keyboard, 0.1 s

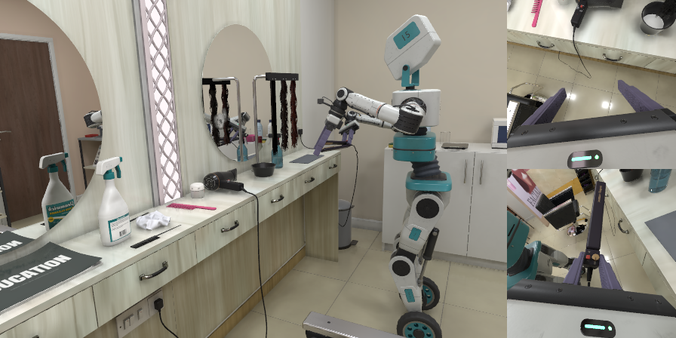R 558 348 2270, -30 59 -75, -63 47 62, 34. L 267 267 1615, -46 89 8, 17 0 99, 128. Base. Camera 1332, -1 21 98, 100 5 0

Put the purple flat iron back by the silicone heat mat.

R> d7 f1 w18 i2 q2 j3 x34
